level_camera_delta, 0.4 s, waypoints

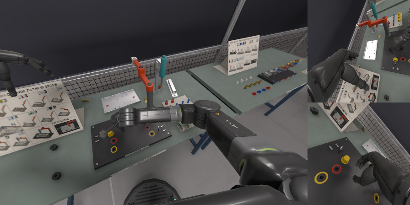R -184 550 318, -2 100 1, -70 -2 72, 32, tips 15 23 124, 23 70 126, 6 70 126, -10 41 66, -21 39 60. L -425 243 317, 0 100 0, -44 0 -90, 96, tips 15 12 123, 21 -106 124, 4 -106 125, -13 -107 122, -28 -104 102. Base. Head -9 47. Camera 614, 0 73 68, 100 0 0

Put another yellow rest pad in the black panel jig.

R657487555499479499501t500500500i500500500m500500500r500500500l500500500 L500500500 B500500500
